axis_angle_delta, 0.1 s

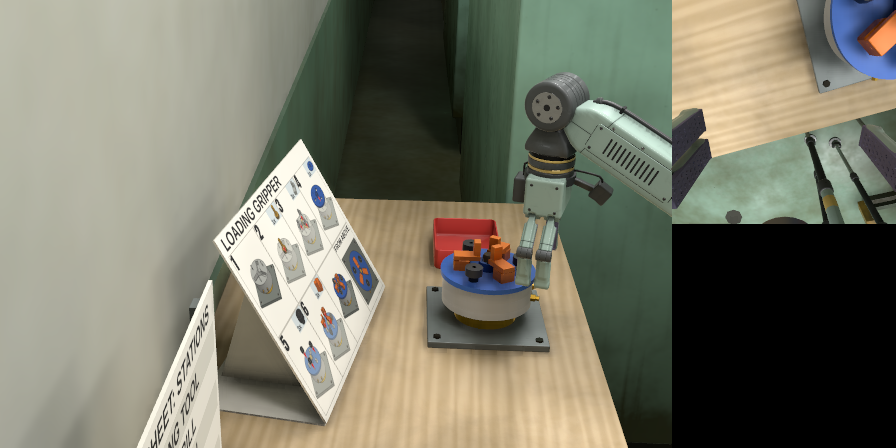R 526 309 1035, 0 0 -100, 0 -100 0, 120. Base. Camera 327 1585 1656, 34 -85 -40, -93 -38 0

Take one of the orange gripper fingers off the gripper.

position: 0.0 0.0 0.0; gripper: 12.0
base: 1.2 -3.3 0.0
